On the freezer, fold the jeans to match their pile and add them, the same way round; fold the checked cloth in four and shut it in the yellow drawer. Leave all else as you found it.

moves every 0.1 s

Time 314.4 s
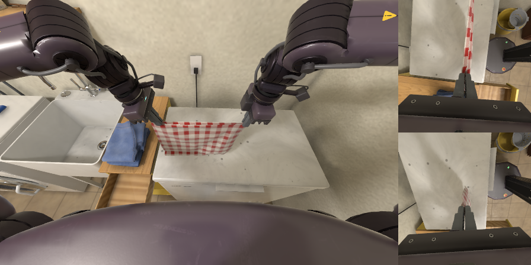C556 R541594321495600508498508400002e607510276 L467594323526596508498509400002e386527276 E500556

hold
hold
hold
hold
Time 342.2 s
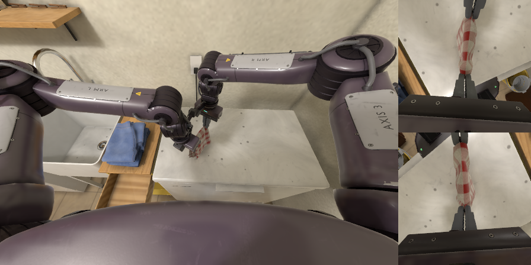C556 R510631345495600493417500555003e570538310 L491631319514597520583500444002e412545304 E500556

R510494488500515500500 L496493498500515500500
R509496487500515500500 L497495498500515500500
R509497485499515500500 L497496498500515500500
R509496484500516500500e515497495 L497496498500515500500
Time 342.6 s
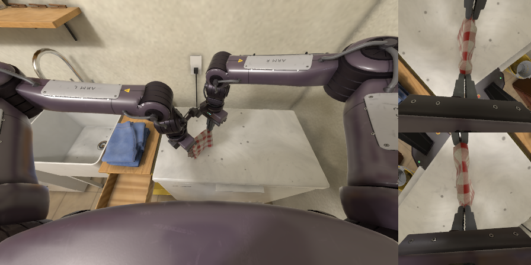C556 R514629340494600494432500573003e579538308 L490629318518597516568500427002e407544301 E500556

R509496483500516500500e514492494 L497497497500515500500
R509497483500515500500e514495494 L497498498500515500500
R508498483500515500500 L497498498500515500500
R507499484499515500500 L498498499500515500500
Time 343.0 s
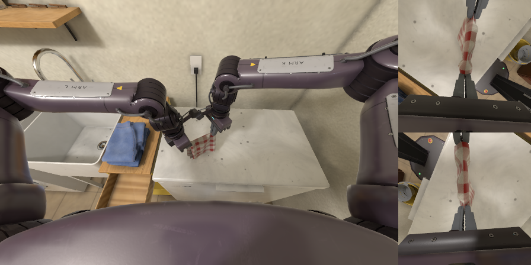C556 R518628333492600496451500587003e586536305 L489628318521597512550499413002e403544298 E500556

R505499484499515500500 L499499499500515500500
R505499483500515500500 L499499499500515500500
R504499482500515500500 L498499499500515500500
R504499482500516500500 L498499499500515500500e500495499
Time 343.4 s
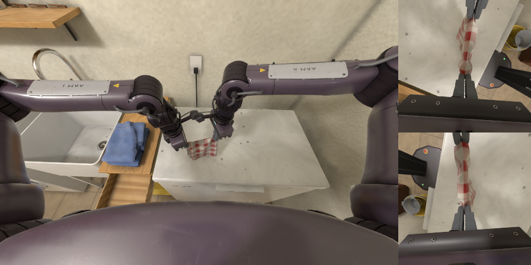C556 R520628326491600497472500596003e591538303 L488628318523597506528499404002e402544297 E500556

R503500483500516500500 L499500500501516500500
R502500483500515500500e504496497 L499499500501516500500
R501500484500514500500e501491497 L499500500500515500500
R500499487500512500500e500494498 L499500500500511500500
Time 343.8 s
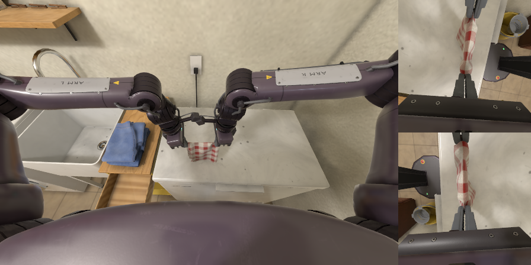C556 R520628319491600500494500600003e594536301 L487628319524597501506500400002e402542297 E500556

R500499491499508500500 L500499499500508500500
R500499495500504500500
L500499499
hold
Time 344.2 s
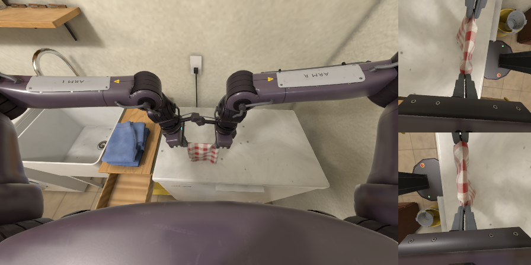C556 R520628318491600500500500600003e594536301 L487628319524597500501500400002e402542297 E500556

hold
hold
hold
hold
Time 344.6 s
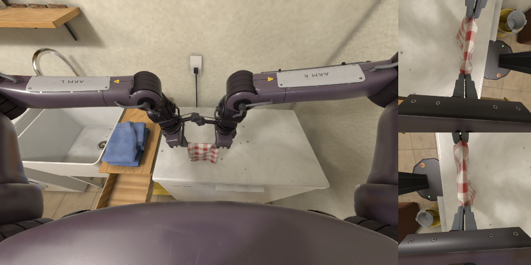C556 R520628318491600500499500600003e594536301 L487627319524597500501500400002e402542297 E500556

R499499499
hold
R500500499
hold
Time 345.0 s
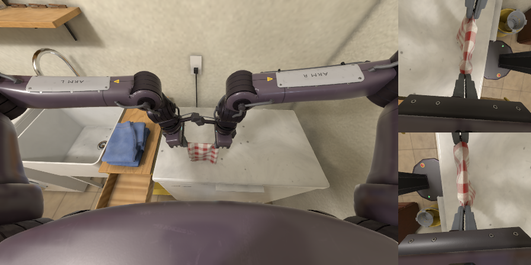C556 R520628318491600500499500600003e594536301 L487628319524597500501500400002e402542297 E500556

hold
hold
hold
R500502494497501500500 L500503494497501500500
R500506490493501500500 L500507490493501500500
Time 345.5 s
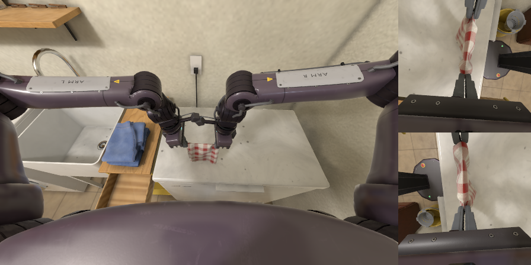C556 R520628317491600498500502600003e594536301 L487628318524597498500498400002e402542297 E500556

R500511489489500500500 L500511489489500500500
R500514490487500500500 L500514491487500500500
R500516497488500500500 L500516497488500501500
R501517505490500501500 L500516505490500501500
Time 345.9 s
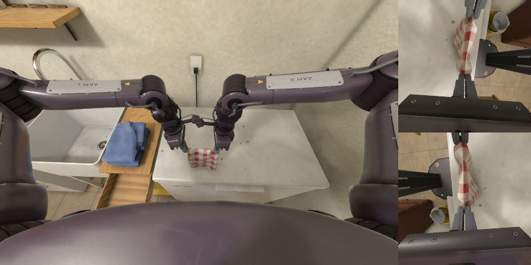C556 R520634314491598481500519598003e591541303 L487634315524595481501480402002e405546300 E500556

R501513512 L500512512
R501507517499500500500 L500508516498500500500
R500505518 L501505518
R500505519 L500505519
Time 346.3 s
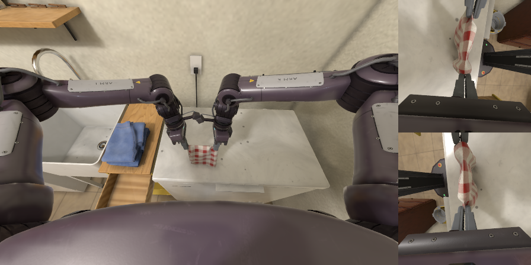C556 R520639321491597476499524597003e588543305 L487639322524594476501475403002e410548303 E500556

R501507519 L500507519501500500500
R501509518e485502506 L501509518e513501506
R500510517 L501510517e514501507
R500511517 L500511517
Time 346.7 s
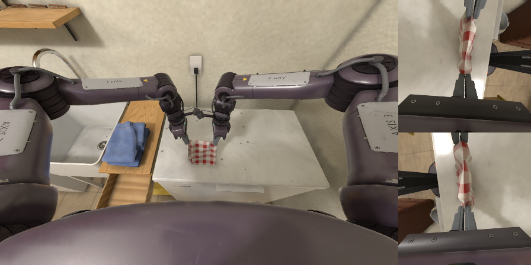C556 R520643330491597476499524597003e583545307 L488643330524594476501475403002e415549305 E500556

R501512516 L500512516
R501512515 L501512515
R500514514 L500514514501500500500
R500515514 L500515514
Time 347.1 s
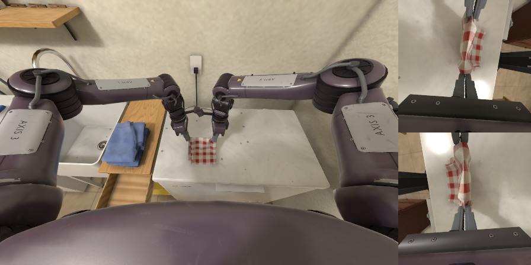C556 R520649337491597476499524597003e578548309 L488649338524594477500476403002e420552307 E500556

R501515514501500500500 L500515514501500500500
R501515513 L500515513
R500515513501501500500 L500515512501500500500
R500515513 L501515513
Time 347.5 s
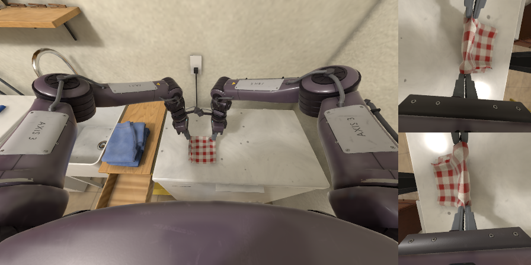C556 R520656343491597477500523597003e572552310 L488656344524594477501477403002e426556309 E500556

R501515512501500500500 L500515513
R501515513 L500515513501500500500
R500515513501500500500 L500515513
R500515512 L501515512501500500500
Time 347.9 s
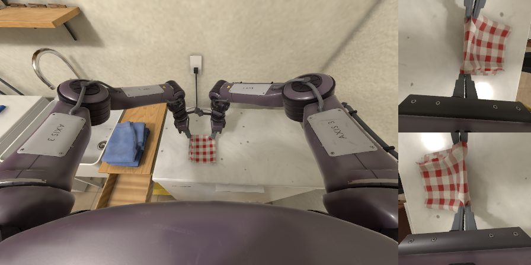C556 R521663350491597478499523597003e565558311 L488663351524595478500477403002e434560310 E500556

R501515512502500500500 L500516512
R501515512 L500515511501500500500
R501512509 L500511508
R500508505 L500507505501500500500
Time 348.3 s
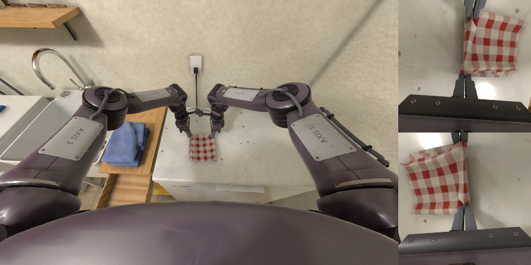C556 R521670355490597479499521598003e558563311 L488669356524595479500478402002e442565310 E500556

L499504501
R500500498
hold
L500498498
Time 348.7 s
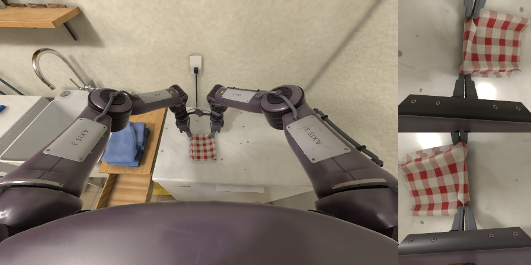C556 R521671356491597479499521598003e556564310 L488671357524595480500479402002e443567310 E500556

hold
hold
R501499497 L499499497
R501499496 L499499496
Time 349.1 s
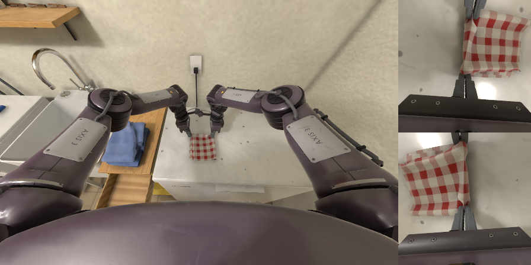C556 R521671356491597479499521598003e556564310 L488671357524595479500479402002e443566310 E500556

hold
hold
hold
R501494493 L500494493
R501488489 L500488489501500500500
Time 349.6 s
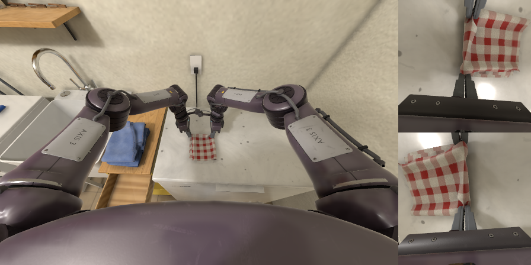C556 R521670355491597479499521598003e558563310 L488670356524595480500479402002e441566310 E500556

R501482485501501499500 L499482484
R500479481e520482499 L499479481
R500478479501500500500e521481499 L499478480501500500500e480484498
R500477480501500500500 L499477480
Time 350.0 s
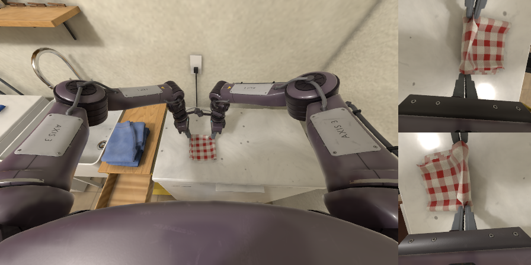C556 R521662348491598481500519598003e569555311 L488661349524595482501481402002e430559309 E500556

R500477482502500500500 L499477481501500500500
R500479481 L500479481501500500500
R500478482501500500500 L500478482502501500500
R500478481501500500500 L499478481
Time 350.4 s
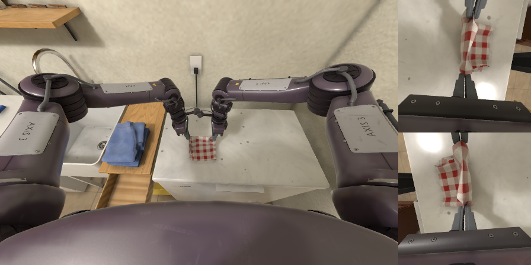C556 R521653341491598484500516599003e578550309 L488652342524596484500483401002e420554307 E500556

R500478481501500500500 L499477481501500500500
R500478481501500500500 L500478481501500500500
R500478481501500500500 L500478481501500499500
R500478481502500500500 L500478481501500500500
